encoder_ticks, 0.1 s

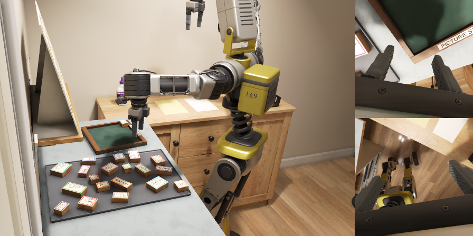R joints -24 140 54 84 -45 107 -144, 387 -254 451, 0 0 -100, 0 -100 0, 110. L joints 106 63 -123 124 -95 70 75, 351 254 71, 1 0 -100, 26 -97 1, 64. Torso joints 453. Base. Camera -419 1330 756, 43 -80 -42, -86 -50 7
1771,3642,2666,3009,1536,3271,408,110,3252,2765,650,3463,968,2846,2904,64,453,0,0,2048

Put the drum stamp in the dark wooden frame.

1772,3642,2666,3010,1536,3271,409,110,3261,2931,633,3550,966,2892,3015,64,453,0,0,2048
